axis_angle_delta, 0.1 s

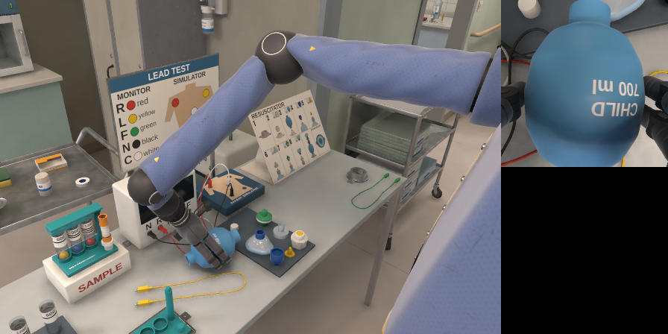R 747 31 55, -6 -51 -86, -98 19 -5, 107, tips 0 -67 177, 15 65 179, -15 61 178. Base. Camera 31 584 862, 61 -61 -50, -69 -72 2

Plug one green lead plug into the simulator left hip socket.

position: 0.0 0.0 0.0; gripper: 8.7; thumb: 0.0 0.7 0.0; index: 0.0 -0.4 0.0; middle: 0.0 -0.6 0.1
base: 0.0 0.0 0.0
